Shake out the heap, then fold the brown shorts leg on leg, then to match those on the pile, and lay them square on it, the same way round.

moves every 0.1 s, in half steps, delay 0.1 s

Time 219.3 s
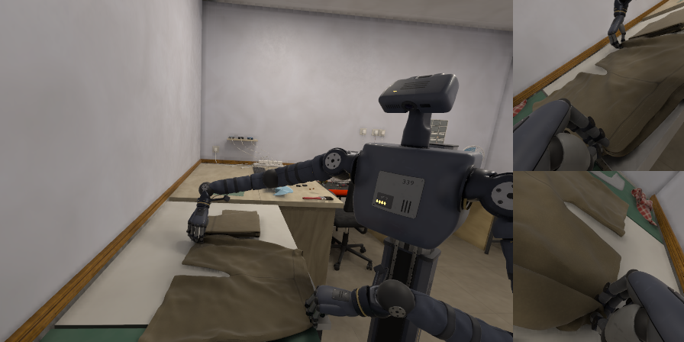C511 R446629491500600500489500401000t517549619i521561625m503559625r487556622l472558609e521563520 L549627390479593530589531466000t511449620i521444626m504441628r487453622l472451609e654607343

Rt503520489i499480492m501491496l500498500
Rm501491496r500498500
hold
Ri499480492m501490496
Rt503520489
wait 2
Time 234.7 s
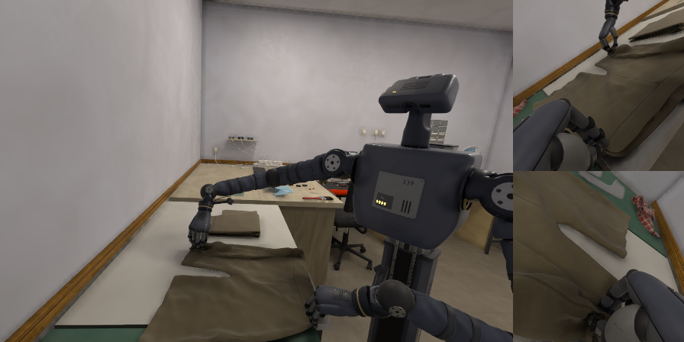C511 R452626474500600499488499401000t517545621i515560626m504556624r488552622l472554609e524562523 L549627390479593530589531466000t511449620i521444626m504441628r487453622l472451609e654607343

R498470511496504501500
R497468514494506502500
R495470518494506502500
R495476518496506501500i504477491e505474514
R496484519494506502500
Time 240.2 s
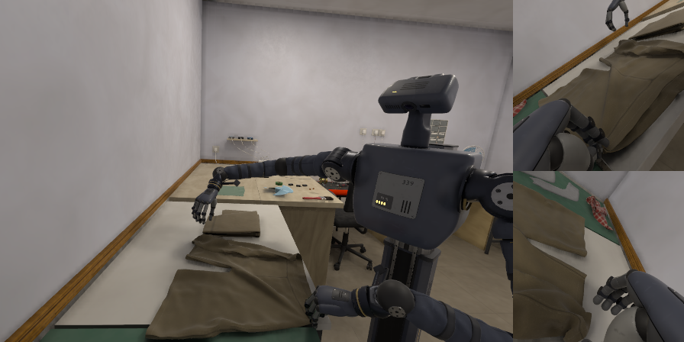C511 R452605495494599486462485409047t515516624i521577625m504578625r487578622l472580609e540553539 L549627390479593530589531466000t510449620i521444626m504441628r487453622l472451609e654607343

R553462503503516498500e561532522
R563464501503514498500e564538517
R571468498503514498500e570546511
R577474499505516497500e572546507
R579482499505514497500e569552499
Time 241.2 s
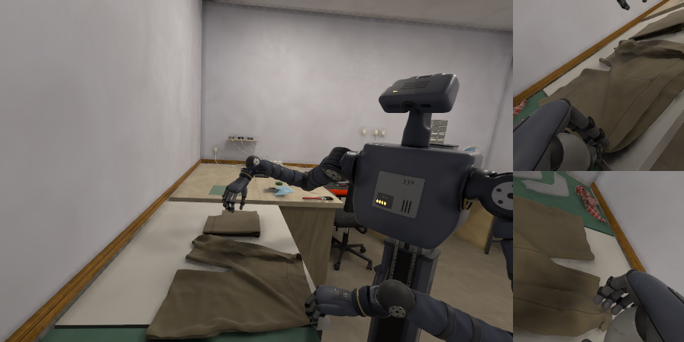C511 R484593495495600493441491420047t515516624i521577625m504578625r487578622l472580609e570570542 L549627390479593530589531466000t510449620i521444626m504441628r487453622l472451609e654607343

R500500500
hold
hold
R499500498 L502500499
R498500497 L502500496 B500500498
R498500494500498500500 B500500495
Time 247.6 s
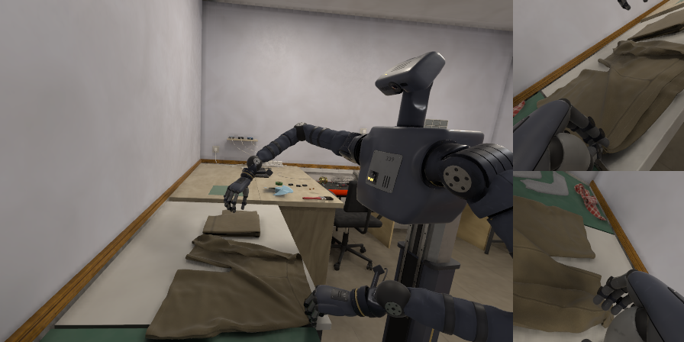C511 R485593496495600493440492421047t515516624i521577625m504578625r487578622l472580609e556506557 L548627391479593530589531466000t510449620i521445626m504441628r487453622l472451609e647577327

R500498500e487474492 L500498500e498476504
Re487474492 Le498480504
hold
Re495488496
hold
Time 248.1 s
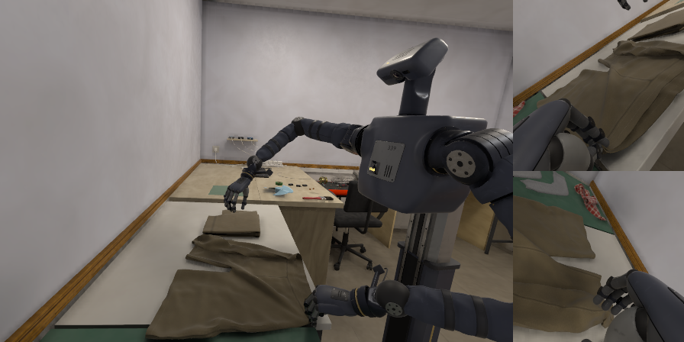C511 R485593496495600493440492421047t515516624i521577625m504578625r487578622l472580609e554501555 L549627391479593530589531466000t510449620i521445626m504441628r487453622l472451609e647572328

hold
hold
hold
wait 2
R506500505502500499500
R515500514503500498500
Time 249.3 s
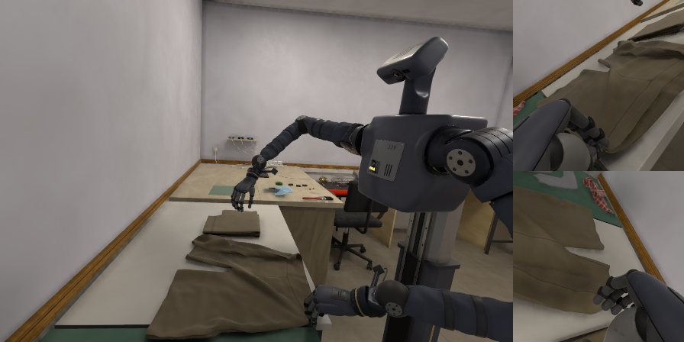C511 R495595506501600499440500420047t515516624i521577625m504578625r487578622l472581609e562500560 L548627391479593530589531466000t510449620i521445626m504441628r487453622l472451609e647572328

R572522538507498486500
R578526529506498484500
R583532516506498484500
R585536500506496484500e554544519
R585538486504494485500e549556515
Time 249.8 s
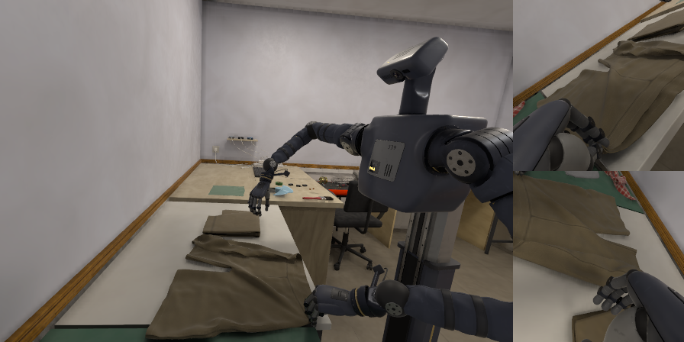C511 R519604512516599505443513419047t515516624i521577625m504578625r487578622l472580609e577509567 L549627391479593530589531466000t510449620i521445626m504441628r487453622l472451609e647572328

R581538469503492486500e544560509
R574536452501488487500e538574503
R564532437500486490500e524576496
R552526424501484494500e509576489
R543520418502484499500e500576483
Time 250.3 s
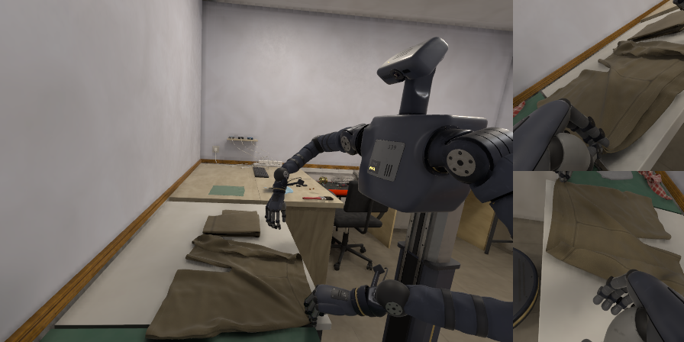C511 R536612499524597509453519414047t515516624i521577625m504578625r487578622l472580609e585528567 L549627391479593530589531466000t510449620i521445626m504441628r487453622l472451609e647572328

R533512413501484504500e493572478
R525504413500484507500e485568474
R518496416501484509500e478562471
R511490420500486510500e473552470
R507488428501488512500e471544471
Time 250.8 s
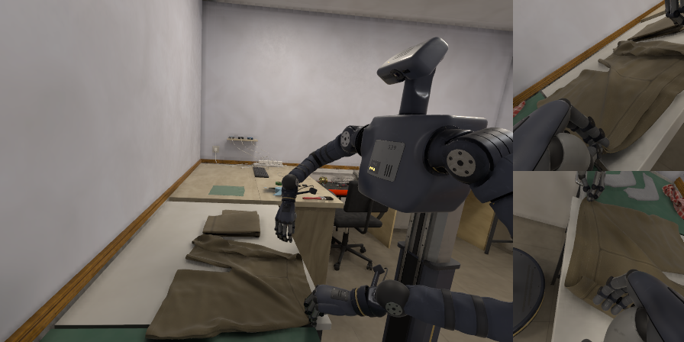C511 R542612474515598513466517407047t515516624i521577625m504578625r487578622l472580609e581546560 L549627391479593530589531466000t510449620i521445626m504441628r487453622l472451609e647572328

R506486438501488512500e472536473
R503484447499490513500e476528475
R501486458500492510500e478520481
R500488471500496507500e483514485
R500492483499498506500
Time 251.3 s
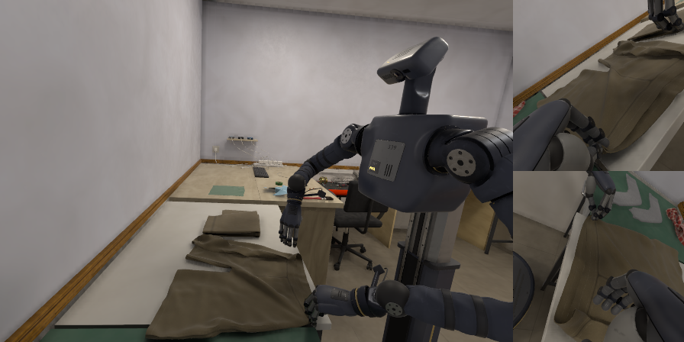C511 R542609463505599514471515405047t515516624i521577625m504578625r487578622l472580609e574553553 L548627391479593530589531466000t510449620i521445626m504441628r487453622l472451609e647572328

R502498492
hold
hold
R499504498t500501500i500499500m500499500r500499500l500499500
R499510498t500506500i500498500r500496500l500496500
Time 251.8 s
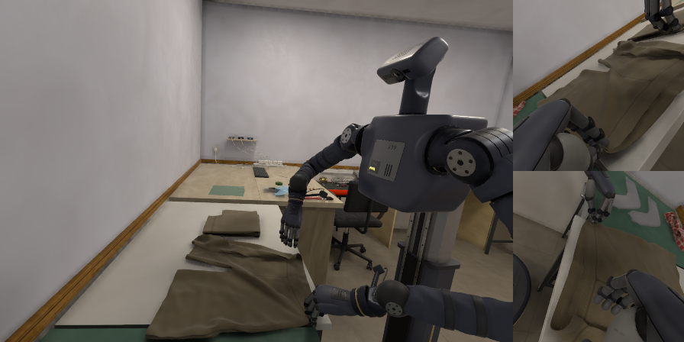C511 R543609462504599513472514405047t515516624i521577625m504578625r487578622l472580609e574554553 L548627391479593530589531466000t510449620i521445626m504441628r487453622l472451609e647572328

R499518496t500504500m500497500
R498526494t500507499i500497500m500498500r500495500l500495500
R498530494t501517497i499491499m500495499r500496500l500496500
R498532494t500503500i500496500m500495500r500494500l500494500
R498532494t500501501i500497500
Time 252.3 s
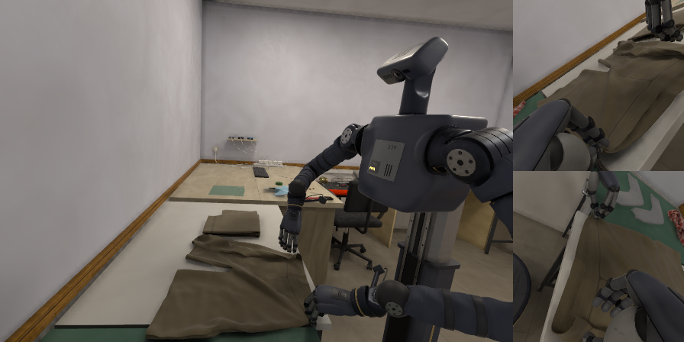C511 R542616460504599513472514405026t516530623i521570624m504572625r488571622l472573609e575558550 L548627391479593530589531466000t510449620i521445626m504441628r487453622l472451609e647572328

R498532497t499497502i500498501m500496501r500496500l500496500
R499530498m500496501
R499530498t500502500i500496500m500496500r500498500l500498500
R499530498t501507498m500498499
R499530498t501513497i500494499m500497499
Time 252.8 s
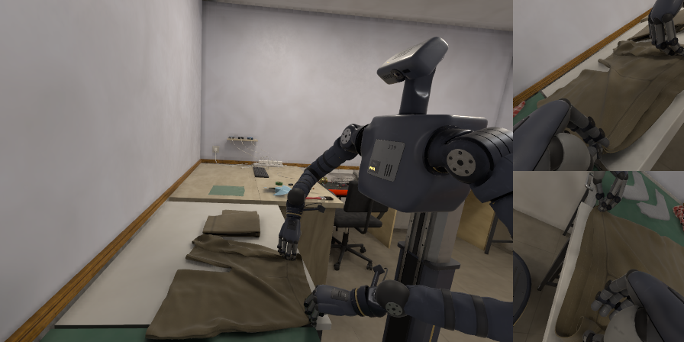C511 R542625459504599513472514405022t515530624i521566625m504567625r488567622l472569609e576561548 L548627391479593530589531466000t510449620i521445626m504441628r487453622l472451609e647572328

R500522500t500501500i500499500m500499500r500495500l500495500
R500514500t500504499i500497499m500498499
Rt499493502i500502501m500500501r500501500l500501500
R500502500r500503500l500503500
Rt499493502m500501501
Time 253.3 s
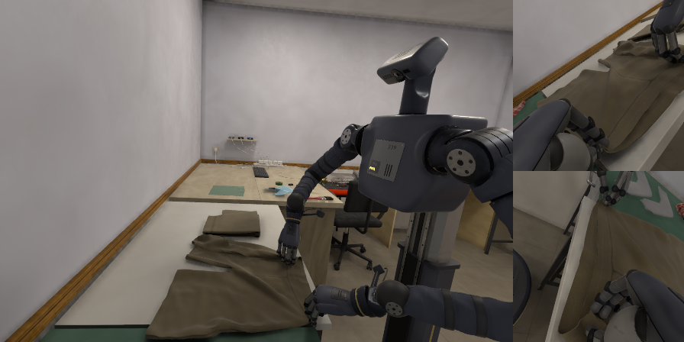C511 R542628459504599513472514405020t515531624i521565625m504566625r488565622l472567609e577562548 L548627391479593530589531466000t510449620i521445626m504441628r487453622l472451609e647572328

Rt500495501
hold
Rt500497500
hold
Rt500503500i500498500m500499500r500495500l500495500
Rt501515497i500493498m500496499r500493500l500493500
Rt502526492i500487496m500493498
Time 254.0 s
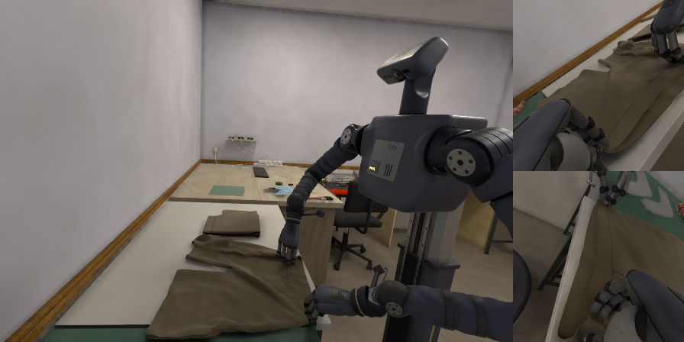C511 R542628459504599513472514405014t515533624i521561625m504564625r487561622l472563609e577562548 L548627391479593530589531466000t510449620i521445626m504441628r487453622l472451609e647572328

Rt503530488i499485495m500492497
R500502500t503525488i499487495m500492497r500498500l500498500
Ri499487496r500498500l500498500
Rt504520490i500485494m500494498r500498500l500498500
Rt504521489i500484494r500497500l500498500
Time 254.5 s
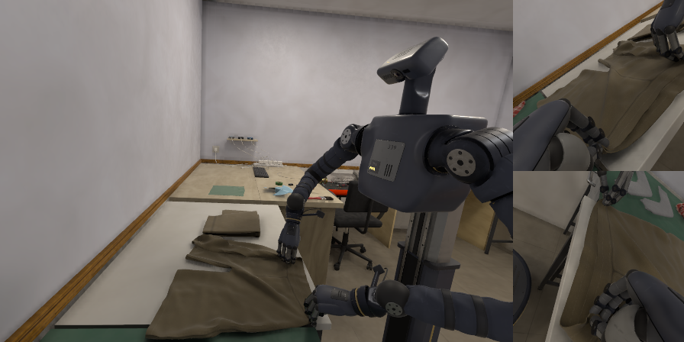C511 R542628459504599513472514405000t515546620i521558624m504558623r488558622l472560609e577562548 L548627391479593530589531466000t510449620i521445626m504441628r487453622l472451609e647572328

Ri499483493m501493498l500497500
R500502500t503522489r500497500
Rt503522488i498482493m501493498l500498500
Rr500498500l500498500
Rt504523487i499481492m500492497r500498500
Ri499481492l501498500
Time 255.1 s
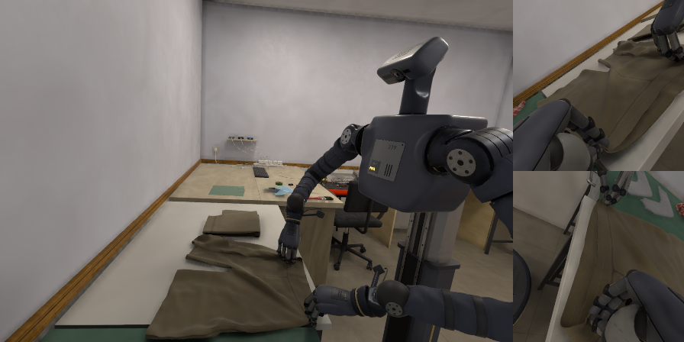C511 R542629459504599513472514405000t515546620i521558625m504556624r487553622l472556609e577562547 L549627391479593530589531466000t510449620i521445626m504441628r487453622l472451609e647572328

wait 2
Ri498481492
R500500500r500499500
R501494502
R501488502t504524487i498481492m501492497
R501482504
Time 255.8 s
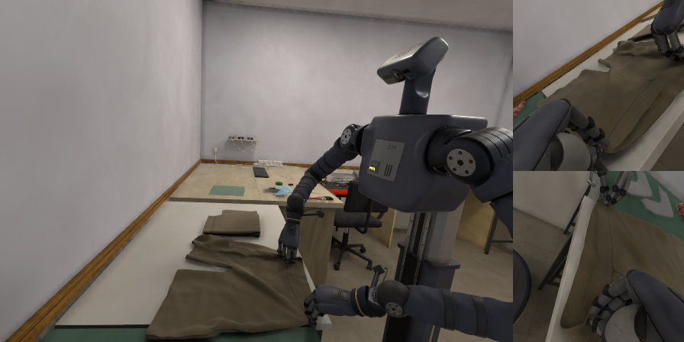C511 R542628460504599513472514405000t515546620i521557625m504556624r487552622l473554609e577562548 L548627391479593530589531466000t510449620i521445626m504441628r487453622l472451609e647572328

R500478507l500499500
R500476510496500501500t505525487i500480492
R501478512491500501500r500499499
R503480515489502502500i501479491
R503480519489504502500t506525486m501491496l500499500
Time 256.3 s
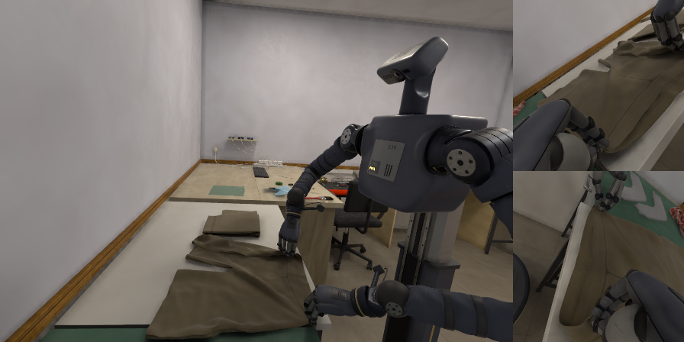C511 R542622462503600509471510405000t513547621i517558625m504556625r488552622l473554609e578556553 L548627391479593530589531466000t510449620i521445626m504441628r487453622l472451609e647572328

R502482521489504502500t505526486i501478491r500499500
R503484519491502504500t504525486i494482492m500489495l500498500
R503488515492502503500
R502492511494502502500i500481491r500499500
hold
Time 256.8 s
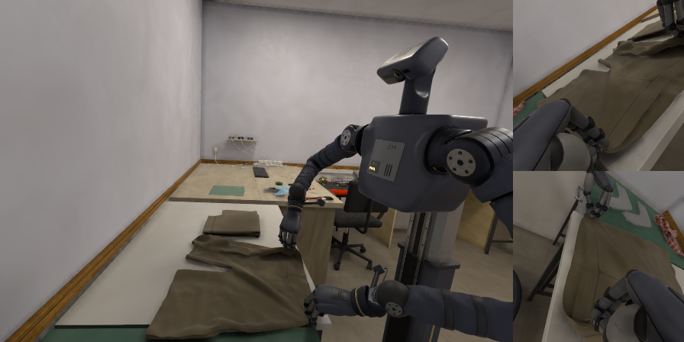C511 R542618466500600501468501405000t511548621i518555625m503557625r488550621l473552609e580547559 L549627391479593530589531466000t510449620i521445626m504441628r487453622l472451609e647572328

Rt508525486
Ri495483492
hold
Ri493486493
Ri493489494r500499500
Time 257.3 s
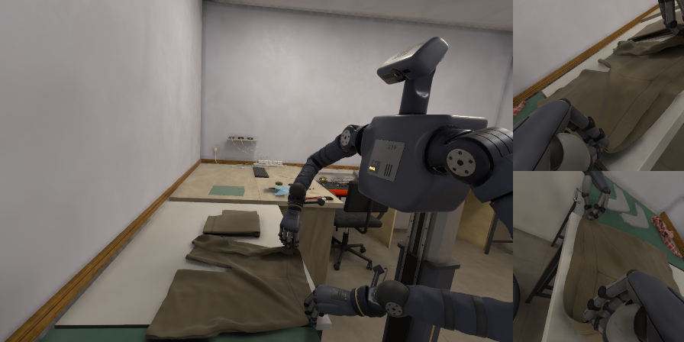C511 R542618467500600500468500405000t512549621i526549624m503558626r488550621l473551609e581547559 L548627391479593530589531466000t510449620i521445626m504441628r487453622l472451609e647572328

R498498501i493488494 L500498500
R497496502i496485493 L499494498
R497494507498502501500i497485493 L497488499
R493490512497504502500 L494478499
R490486517494506502500m502485493 L492470498501502497500
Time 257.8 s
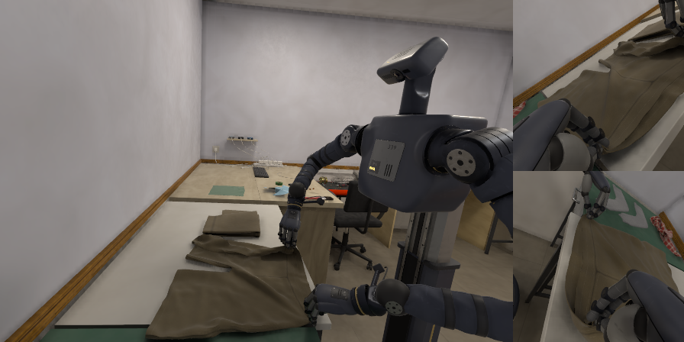C511 R542617468500600499467499405000t509551620i522550624m503560627r487549621l473551609e581545560 L548625391479593530589531466000t510449620i521445626m504441628r487453622l472451609e647572328

R486480519494508502500 L489462498
R482478520494510502500 L486458497501502497500
R480476513492510503500 L483456497502500496500
R480474509492510503500 L483458497
R477472506492510503500 L481458496501500497500
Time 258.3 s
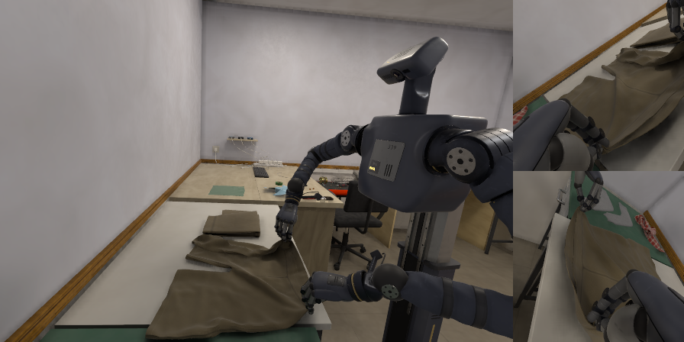C511 R537611472497600493460493409000t509551620i520550624m503560627r487549621l473551609e581536564 L544614390482593531589529465000t510449620i521445626m504441628r487453622l472451609e642571324

R476472504492510503500 L478460496
R475472502492512503500 L475460495
R476472504491512501500 L473462496502500499500
R473470504492510503500 L472462495
R472470505492510503500 L471462496501502497500
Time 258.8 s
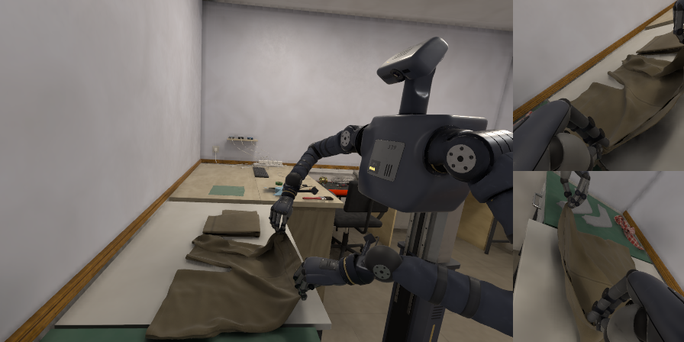C511 R531603473494599486451485414000t509551620i520550624m503560627r487549621l473551609e581531565 L538604389483593532589528465000t510449620i521445626m504441628r487453622l472451609e634571322

R471470503492510503500 L468464495
R471470503492510503500 L467466494501500497500
R472468502492512503500 L465466495
R472468502492512503500 L465468495502500499500
R475472502494508502500 L468472495
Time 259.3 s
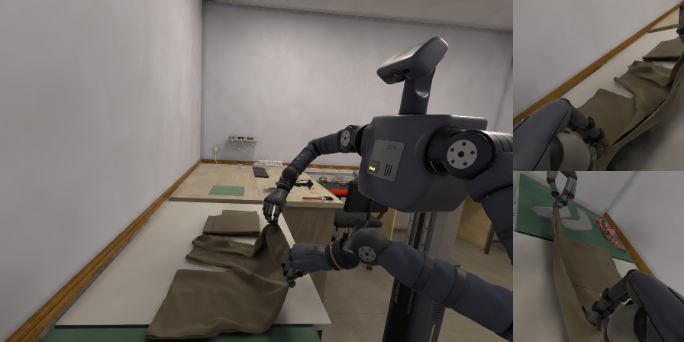C511 R523595473490597480443478421000t509551620i520550624m503560627r487549621l473551609e581527566 L529594388485593533590526465000t510449620i521445626m504441628r487453622l472451609e622570320

R477478501494506502500t510522487 L475478495
R484484501496506501500 L483486497500500500500
R491490501 L489492498
hold
hold
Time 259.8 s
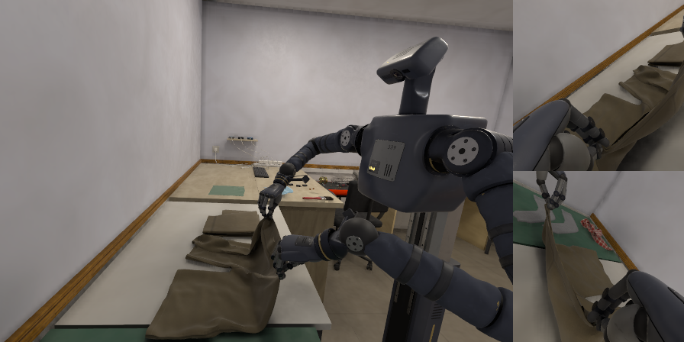C511 R518590473488597477440474424000t509551620i520550624m503560627r487549621l473551609e580526566 L524590387486593533590526465000t510449620i521444626m504441628r487453622l472451609e617570320

hold
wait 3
R497494499498500501500 L497496499
R493490497498502501500 L493490497
R486482497497504502500 L486482497502500503500
R479474497496504505500 L481474496503500505500
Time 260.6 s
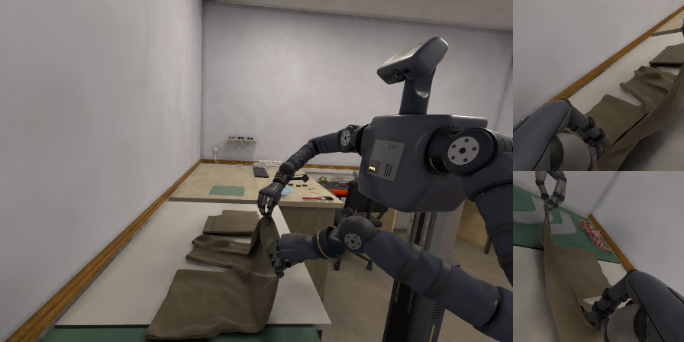C511 R516588473487596475439473426000t509551620i520550624m503560627r487549621l473551609e580526566 L522588387485593534590527465000t510449620i521444626m504441628r487453622l472451609e616570320

R473464499496506505500 L473464496504500507500
R466456496495508506500 L465456495504500507500
R461448495493508507500 L459448494506500508500
R456442496491510508500 L457442493507498510500
R454438497491510508500 L457438493507498510500
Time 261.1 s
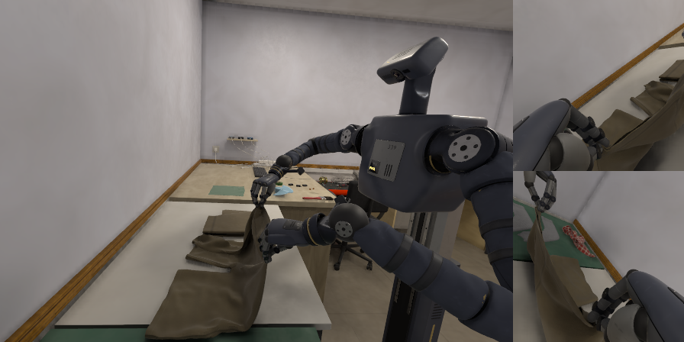C511 R507576472479593471436465432000t509551619i520550624m503560627r487549621l473551609e579526566 L512576386478590538588535467000t510449620i521444626m504441628r487453622l472451609e608569320

R456438496491510508500 L457438493507500510500
R456440496491510508500 L458438495506500513500
R456438496490512510500 L458438495506500513500
R459438496490512510500 L458436495507500510500
R459436496491510508500 L458436495507498510500
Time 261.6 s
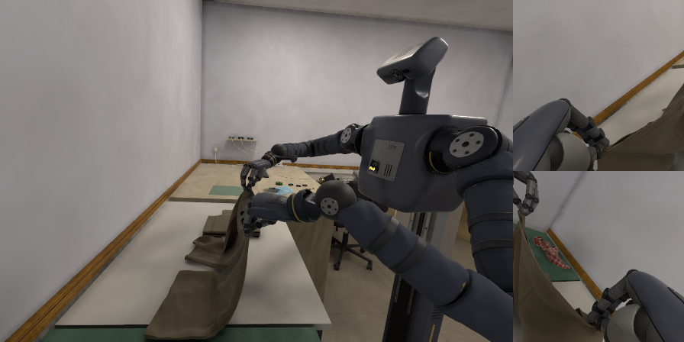C511 R494559470469589465433454442000t509551619i520550624m503560627r487549621l473551609e575531564 L500559385470585543584545469000t510449620i521445626m504441628r487453622l472451609e596566321

R459436496491510508500 L461436495508498512500
R462436497491510508500 L459436494508498512500
R463436496491510508500 L461436495507500510500
R462436497491512508500 L463436496505500511500e459488514
R462436497492512510500 L463436496505498511500
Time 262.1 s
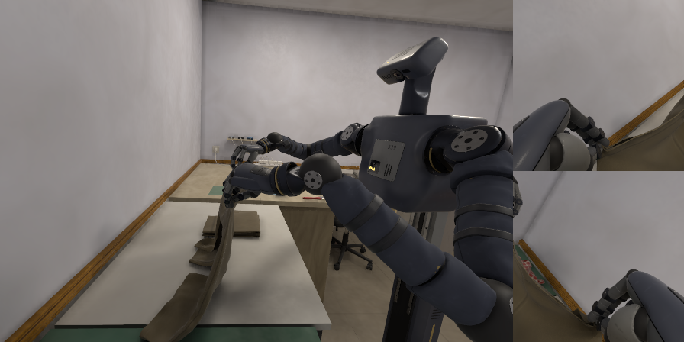C511 R483541469460583462431445452000t509551619i520550624m503560627r487549621l473551609e568537559 L489541384462579548579555473000t510449620i521445626m504441628r487453622l472451609e585562324

R463434496493510512500 L463436496505498511500
R463434496493510512500 L463432496506498513500
R466434496493512512500 L465432495505498514500
R466432496493512512500 L466432496503498512500
R466432496495512511500 L466434496503498512500
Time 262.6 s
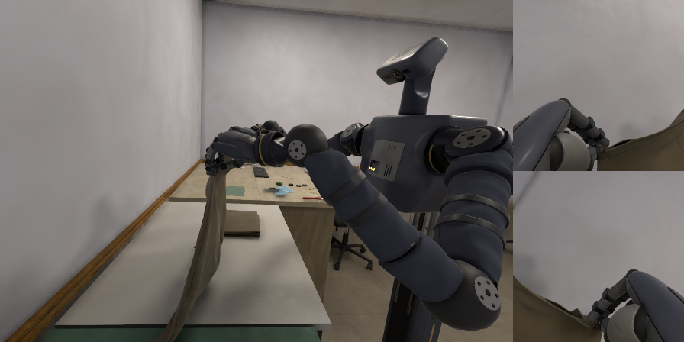C511 R473523468448576462433436463000t509551619i520550624m504560627r487549621l473551609e558541552 L478523383453572551573564477000t510449620i521445626m504441628r487453622l472451609e574556327

R466434496495510511500 L467434498503498512500
R469434497493510512500 L469434497503498512500
R473438496495510511500 L472438497504498509500
R476444497497510509500 L474444498504498509500
R480454499497508509500 L480454499503498508500
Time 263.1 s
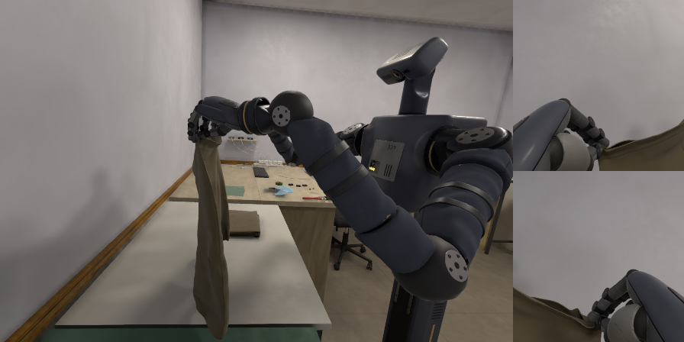C511 R464506467438569464436428472000t509551619i520550624m504560627r487549621l473551609e547540543 L469506382446565553567572480000t510449620i521445626m504441628r487453622l472451609e564548330

R486464500497506507500 L487464499502498506500
R492476498498504504500 L492476498501498504500
R496484498 L494484499
R500492500499502503500
L503498501501500502500
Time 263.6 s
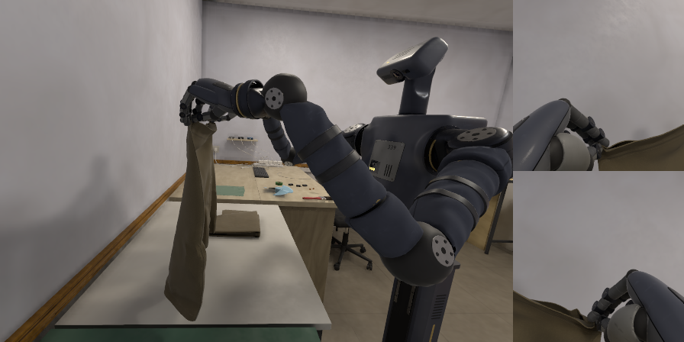C511 R461500467434567465438426475000t509551619i520550624m504560627r487549621l473551609e543539540 L466500382443563552565574481000t510449620i521445626m504441628r487453622l472451609e561544332

L503500501
hold
hold
R500498500
hold
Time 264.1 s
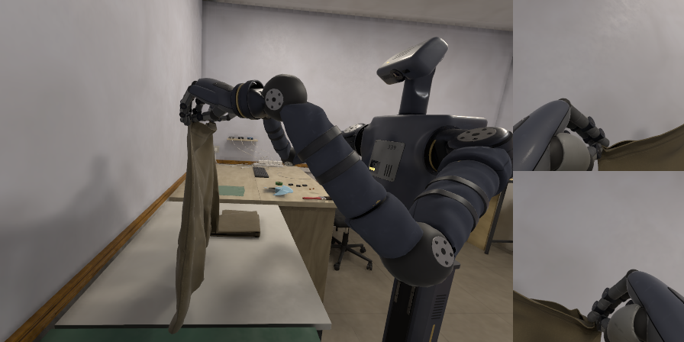C511 R461500467434566465438425475000t509551619i520550624m504560627r487549621l473551609e543539540 L467500382443563553564574481000t510449620i521445626m504441628r487453622l472451609e562545332

hold
hold
hold
hold
hold
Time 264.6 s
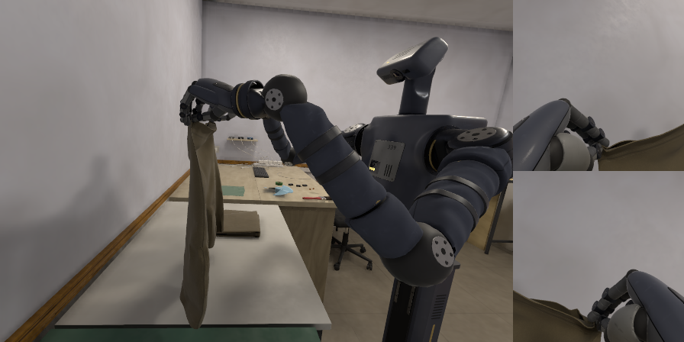C511 R461500467434566465438425475000t509551619i520550624m504560627r487549621l473551609e543539540 L467500382443563553564574481000t510449620i521445626m504441628r487453622l472451609e562545332

hold
hold
hold
hold
hold
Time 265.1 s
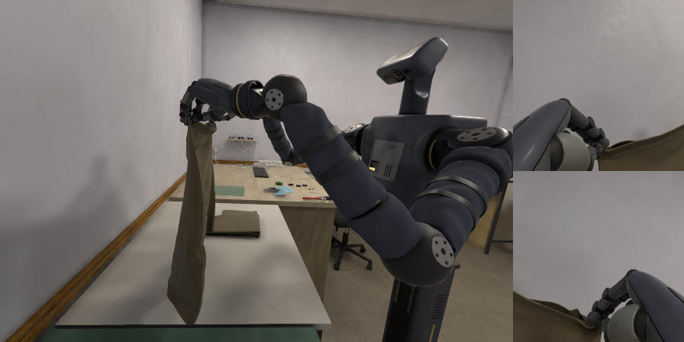C511 R461500467434566465438425475000t509551619i520550624m504560627r487549621l473551609e543539540 L467500382443563553564574481000t510449620i521445626m504441628r487453622l472451609e562545332

hold
hold
hold
hold
hold
